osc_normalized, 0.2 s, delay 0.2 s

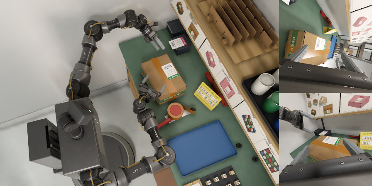R 524 256 232, 69 70 -19, 71 -70 0, 109. L 616 475 246, 46 -71 -54, 10 -56 82, 110. Base. Camera 295 -356 1535, 8 40 -91, 97 -25 -3

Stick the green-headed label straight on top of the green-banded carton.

[0.000, 0.000, 0.000, 0.000, 0.000, 0.000, -0.99, -0.002, 0.004, 0.003, -0.017, 0.001, 0.001, -0.99, 0.000, 0.000, 0.000]
